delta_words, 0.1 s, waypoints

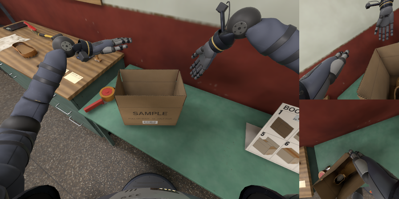R 135 303 434, -86 50 12, 50 79 36, 30, tips 56 104 75, 27 143 97, 4 154 102, -17 145 98, -40 123 85. L -146 343 517, 45 86 24, -63 49 -60, 30, tips 56 -104 74, 26 -143 97, 5 -154 102, -18 -145 98, -40 -123 85. Base. Head 0 52. Camera 1461, 0 79 62, 100 0 0

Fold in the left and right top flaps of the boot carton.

R right 1 down 4 away 3 tipnear 2 cw 3 tipleft 4 open 1t500500500i500500500m500500500r500499500l501499501 L down 4 away 5 tipaway 6 cw 4 tipleft 3t500500500i500500501m500501500r500500500l499501500 B500500500 E500499
